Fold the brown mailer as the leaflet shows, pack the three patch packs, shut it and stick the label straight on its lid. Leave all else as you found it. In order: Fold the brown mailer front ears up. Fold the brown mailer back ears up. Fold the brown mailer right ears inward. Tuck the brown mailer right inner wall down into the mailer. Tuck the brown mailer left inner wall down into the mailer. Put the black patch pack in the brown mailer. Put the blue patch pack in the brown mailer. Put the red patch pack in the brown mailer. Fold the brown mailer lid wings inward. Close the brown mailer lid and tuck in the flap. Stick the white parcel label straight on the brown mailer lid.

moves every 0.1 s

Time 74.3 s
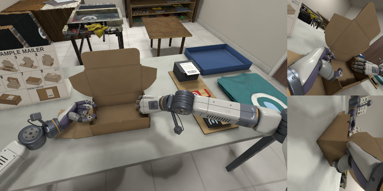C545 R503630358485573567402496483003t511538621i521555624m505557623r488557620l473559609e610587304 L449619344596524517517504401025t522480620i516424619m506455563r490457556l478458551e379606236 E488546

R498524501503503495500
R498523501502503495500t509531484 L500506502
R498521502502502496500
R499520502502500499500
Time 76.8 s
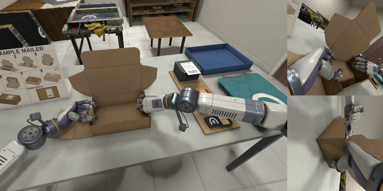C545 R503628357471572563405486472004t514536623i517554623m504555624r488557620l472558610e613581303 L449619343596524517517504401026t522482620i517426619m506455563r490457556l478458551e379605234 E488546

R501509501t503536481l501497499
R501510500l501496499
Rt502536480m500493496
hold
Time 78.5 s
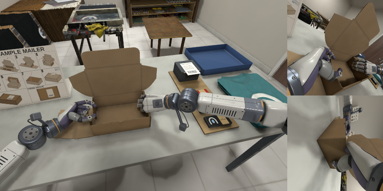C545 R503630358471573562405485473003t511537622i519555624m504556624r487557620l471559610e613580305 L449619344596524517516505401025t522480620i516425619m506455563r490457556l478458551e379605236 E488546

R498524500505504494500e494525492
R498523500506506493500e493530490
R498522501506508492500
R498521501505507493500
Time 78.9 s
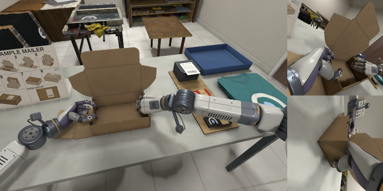C545 R503630358482573565402494479003t509537622i516555624m504556623r488557620l471557610e610586304 L449619344596524517517505401025t522480620i516425619m506455563r490457556l478458551e379605236 E488546

R498520501504507493500
R498520501503506494500
R499519502501502498500
R500519502500499501500
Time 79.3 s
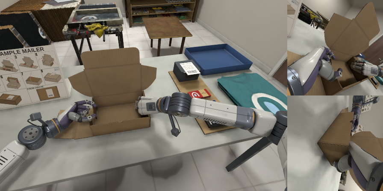C545 R503631358490572569401500486003t508537622i517554623m504556623r488557620l472556609e608590304 L449619344596524517517505401025t522480620i516425619m506455563r490457556l478458551e378605236 E488546

hold
hold
hold
R500522502499499500500
R500525502499498500500
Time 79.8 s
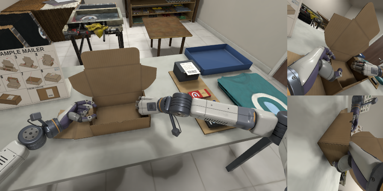C545 R503631358489571569401499485003t508536622i517554623m504555623r488556620l472556609e608590304 L449619344596524517516505401025t522480620i516425619m506455563r490457556l478458551e379605236 E488546

R501527502
R501530502
hold
hold
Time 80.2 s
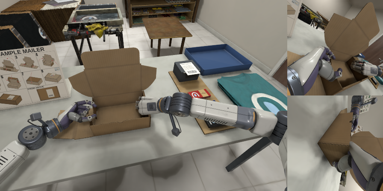C545 R503631358488572568401499485003t508536622i517554623m504555623r488556620l472556609e608590304 L449619344596524517516505401025t521480620i516425619m506455563r490457556l478458551e379606236 E488546

R501529502
hold
R502529502501499500500
hold
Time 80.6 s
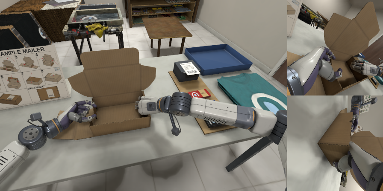C545 R502631358488572568401498484003t507536622i517554623m504555623r488556620l472556609e608590304 L449619344596524517516505401025t521481620i516425619m506455563r490457556l478458551e379605236 E488546

hold
hold
R502518502501498501500t512534484i503486494m501495498r500499500l501499499 L499504504t495501500i500499501
R502508502501497502500t509524491i503489496m501496499l500499500 L498500504t495502501i500498502
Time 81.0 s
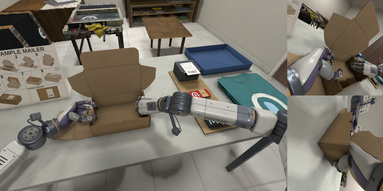C545 R503631358487573567401498484003t508536622i518554623m504556623r488557620l472556609e609589304 L449619344596524517516504401027t521482620i516425619m506455563r490457556l478458551e379605235 E488546

R501502502501498501500t503509498i501496499m500498500r500499500l500499500 L497494503t495504501i500495502m500500502r500501502l501501501
R501497501502500499500t499499500i499500500m499500500r500501500l500501500 L496486501500501500500t497510504i499490505m500501507r500502506l501502505
R501496501502501499500t499497499i498502499m499502499r500502500l500502500 L492478500503504502500t497514504i499486505m500500508e492487501
R500495500501501499500t499500499i499500499m500500499r500500499l499500500 L488475499507507506500t498512503i499488504m500500506
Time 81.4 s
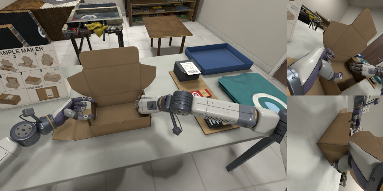C545 R503629357489572568401499484008t508533622i517556623m503557623r487558620l473558609e609588303 L446613343596526515513507401045t516494624i515412625m506456570r490459561l479460556e376601234 E488546

R500497499498501499500t499499499i499501499m500502499r500502500l500502500 L487481499510509508500m500500505r500500502l500500502
R499498499495500499500t501495500i499505500m500505500r500505500l500507500 L487488500511511510500r500500502l500500502
R499500499492500499500t505494501i501509501m500506501r500506501l501508500 L488494501512512510500r500500502
R499500499490500498500t506493502i503509502m500508502r500508501l500508500 L489495501513512510500r500501503l500501503
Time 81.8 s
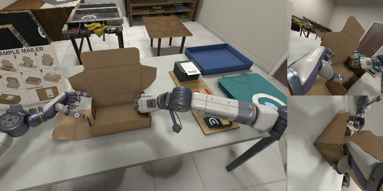C545 R503629356490578562401500485019t510529623i517562624m504562624r487563621l473564610e608587304 L441608342593537505496523403051t515498625i515408626m506456574r490459564l478460558e376601237 E488546

R498500497487500498500t505496502i503507502m500506502r500506501l500507500 L490497500512512510500t500494500i500505500m500500499r500500502l501501501
R499500498486500498500t503495501i503506501m500507501r500507501l500508500 L490497500512512511500t500498500i500502500m500501500r500500502l501500501
R499500498486500498500 L489497500512512511500t500492500i500508500m500500498r500500499l501500499
R499501498487500498500t501496500i501505500m500505500r500505500l500505500 L490498500512512511500t500504500i500497500m500500501r500500501l500500501
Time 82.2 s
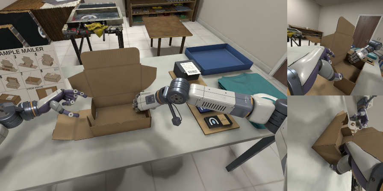C545 R502629355493588547401500485031t514523624i520570625m504570625r487570622l473573610e606584308 L437607342586550498476537410043t515493625i515413626m506457573r490460565l479461559e378602241 E488546

R498500498486500498500t501496500i501504500m500504500r500504500l500504500 L490497500512512511500
R498500498486500498500t501495500i501506500m500506500r500506500l500505500 L490497500512512511500l500500501
R498500498487500498500r500504500 L489497499512512511500
R498500498488500497500t500495500i500505500m501505500r500505500l500505500 L490497499512513511500
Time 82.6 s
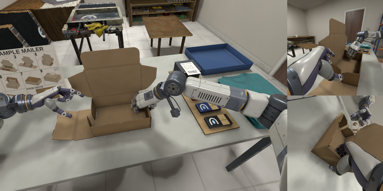C545 R502629353495595530401500485042t515519624i521576625m504576625r487576622l473578610e602582312 L432607341577564494455546423051t515498625i515408626m506456574r490460566l479461560e378600247 E488546

R499501498489501497500t500496500 L490497499512512510500
R498502497491501497500t500494500i500505500m500505500r500505500l500505500 L491497500512512510500
R499502497492500497500r500504500 L490497499512512511500t500495500i500505500m500500499r500500499l500500499
R498502497492500496500t500495500i500505500m500505500r500505500l500505500 L490497499512512511500t500498500i500502500m500500499
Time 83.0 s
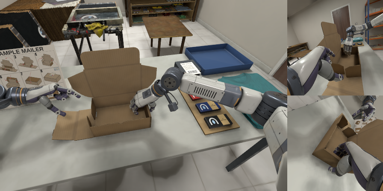C545 R501630352500599517401502485053t515513624i521581625m504581625r487581622l473584610e599582314 L428606341565575493437550441048t515497625i515410626m506456574r490460566l479461559e378597252 E488546

R499502497493500496500t500496500i500504500r500504500 L490497499512512511500t500493500i500507500m500500498r500500498l500500498e497488511
R498503497493501496500t500495500i500505500m500505500r500505500l500504500 L490497499512512511500t500504500i500496500m500500501r500500501l500500501
R499503497493501496500l500503500 L490496498512512511500m500500501r500500501l500500501
R498503497493500496500t500496500i500504500m500504500r500504500l500503499 L490497498512512511500
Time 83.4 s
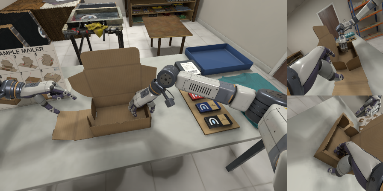C545 R501631350506600507401507485063t515508624i521586625m504586625r487587622l473589609e595582317 L423605341552585497421547461051t515499625i515408626m506456574r490460566l478461560e378593257 E488546

R499503498495500497500 L491497498511512511500
R499504498496500498500t500498500m500502500r500502500l499503499 L491497499511511510500
R500507499497500499500 L492498499509510508500
R500508499498500499500 L494499499507508506500
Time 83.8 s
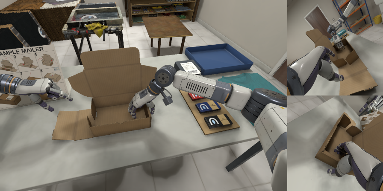C545 R501633349508600502402508485067t515506624i521588625m504588625r487589622l473589609e593582318 L419604340541591503411541480053t515500625i515407626m506456574r490460566l478461560e377590260 E488546

R500508500 L496499499505506505500
R500508500i500501500 L497500499504504504500
R500509500
Rm500502501
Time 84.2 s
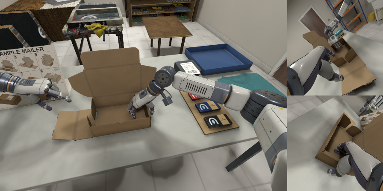C545 R500633350507600501401507485066t515505624i521587625m504587625r487589622l473589609e592583318 L418604340537593505408537486053t515500625i515407626m506456574r490460566l478461560e377589261 E488546

R501508500i499503501
Rm500503501
Rm500504501
Ri499504500 Li500499500m500500501
Ri500505500 Lt500503500i502496500m499499512r500501505l501500501
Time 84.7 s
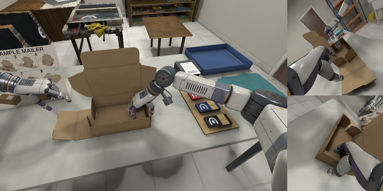C545 R500633349506600501401506485066t515505624i521586626m504588625r487589622l473590609e592583318 L418604340537593505408537486053t515500625i515407626m506456575r490460566l478461560e377589261 E488546

Lt500508499i504491499m498486534r499499525l502503513
Ri500506499m500504500 Lt500511499i505490499m498463547r496473550l499491537
Lt500510498i504491498m499443537r497443550l495458546
Lt500506499m500457518r498441530l492433528
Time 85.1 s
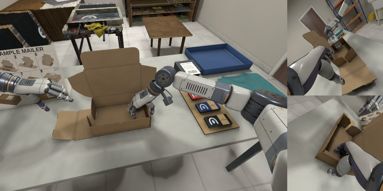C545 R500633349506600501401506485067t515505624i521587625m504588625r487589622l473590609e592583318 L418604340537593505408537486092t515511623i520396625m504413625r487424622l476440606e377589261 E488546

Ri499506500m500504501 Lm500474502r501464508l492447507
Lm500488499r501483498l498472494
Lr500490498l500492496
Ri500507500 L501501501500500499500i501496499m500496500r500493498l501496498
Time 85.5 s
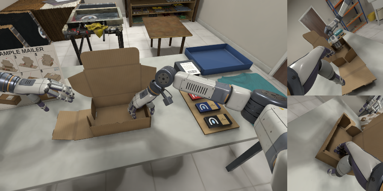C545 R500633349506600501401506485067t515505624i521587625m504588625r487589622l473590609e592583318 L418603340537593505408537486096t515512623i520398625m504395625r488395622l472398603e377589261 E488546

L505503500500500498500
Rm500504501 L513506497501499496500t500498500i500498499m500501500r500501500
L522509494501499494500r500501500
L532513490501499491500t500497501i500502500m500503500r500503500l500501501
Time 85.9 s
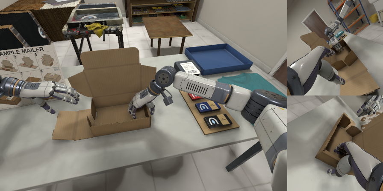C545 R500633349506600501401506485068t515505624i521588626m504589625r487589622l473590609e592583318 L425606338543590507411543486096t515510623i521399626m504395625r488395622l472396603e377592258 E488546

Ri499507499 L540516488502498488500r500502500
Ri499508499 L545519488502498486500t500497501i501497499m500504500r500503500l500503502e508526480
L548519490502498486500r500502500
L543517498502498489500t500496500i500499499m500504500r500504500l500502501
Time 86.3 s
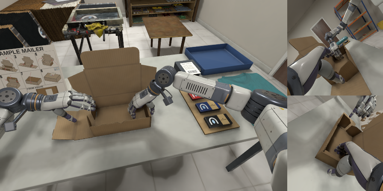C545 R500633349506600501401506485069t515505624i520591625m504588625r487589622l473590609e593583318 L444612334558581511421559485092t515507624i521401626m504399625r488398622l472400604e381602252 E488546

L534513509501499494500t500497500i500500499l500502501
Ri500503500m499505502 L528509515t500496500m500504500r500504500l500503501
L527505514
Ri501500500 L517501507t500499500i500496498r500503500
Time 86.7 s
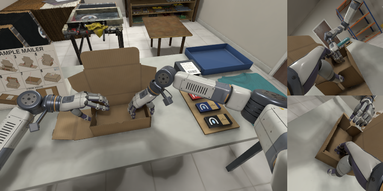C545 R500633349506600501401506485070t515505624i520593625m504588625r487589622l473590609e593583318 L456615338560579511423561485084t515503624i521405627m504403625r488402622l473406607e387607255 E488546

L497496500t500498500i500492498r500503500l500499500
Ri501498500m499506502 L474494496500500501500t500492501i500495499m500502500r500501500l500497499
L456494496500500503500t500484501i500501500m500505500
Ri500497500 L446495499499500505500t500483501i500506501m500505500e481481493
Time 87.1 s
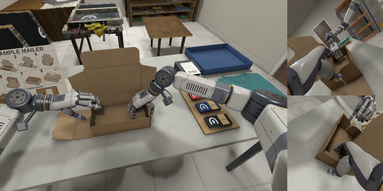C545 R500633349506600502401506485069t515505624i521592625m504587625r487589622l473590609e593583318 L445612337558581512421559485073t515493625i521403627m504407625r488404622l473404606e385605254 E488546

Ri500497500m499507501 L444496503498500507500t500505499i500501499m500499500e482478498
Ri500497500m499508501 L445498504498500507500i500499498m500498500r500501500l500501500e485479501
Rt501499500 L446502504498500507500i500499498
Rm499508502 L451507502498500507500t500504499i500502499
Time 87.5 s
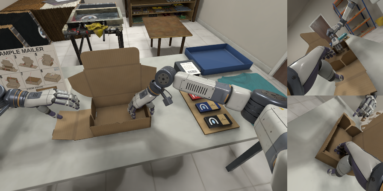C545 R500633349506600502401506485069t515505624i521590625m504587625r487589622l473590609e593583318 L422612337550586510416551483080t515500624i521404625m504406625r488405622l473405606e378597253 E488546

Ri500498501m499508502 L459511500499500505500t500501500i500502500
Rm499509502 L470512499499500503500
Ri500497501 L481510500499500502500
L490506501
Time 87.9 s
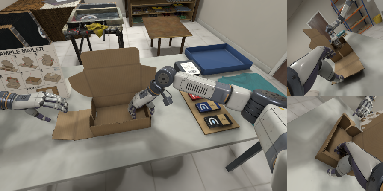C545 R500633349506600502401506485069t515505624i521590626m504587625r487589622l473590609e593583318 L411616337547588509414548483080t515501624i521406625m504406625r488405622l473405606e377595253 E488546

Ri500497500m499510501 L496503501500500501500
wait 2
Rm499511501
Ri500497500 L499502501t500499500i500501500m500501500r500501500l500500501
L499506501
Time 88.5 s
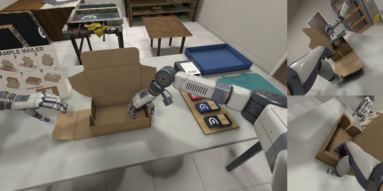C545 R500633349506600502401506485068t515505624i521589626m504587625r487589622l473590609e593583318 L411617337546588509413547483080t515501624i521406625m504406625r488405622l473404606e377595253 E488546

L498511501500500499500t500498500r500502500l500502501
Rm499511501 L496521501500500497500t500494500i500504500m500502500
L496528501500500496500t500498500i500501500m500501500r500502500
Rm499512501 L506526502501500496500i500501500m500502500
